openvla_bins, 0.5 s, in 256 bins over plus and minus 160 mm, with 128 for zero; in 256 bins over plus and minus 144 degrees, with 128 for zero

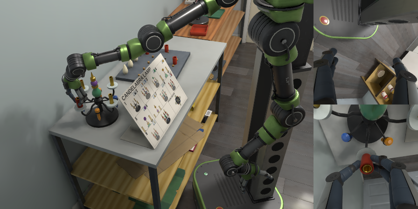R -388 -17 1429, 10 77 62, 87 23 -43, 19, tips 0 -18 145, 12 19 146, -12 18 146. L 485 385 1415, 45 65 61, 88 -46 -16, 126, tips 0 75 145, 12 -74 147, -12 -74 147. Base. Camera 1810, -7 -78 -62

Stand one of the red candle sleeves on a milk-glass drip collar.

128 128 128 128 128 128 53 128 118 130 128 137 130 128 136 130 128 128 128 128 128 128 255 128 128 128 128 128 128 128 128 128 128 128 128
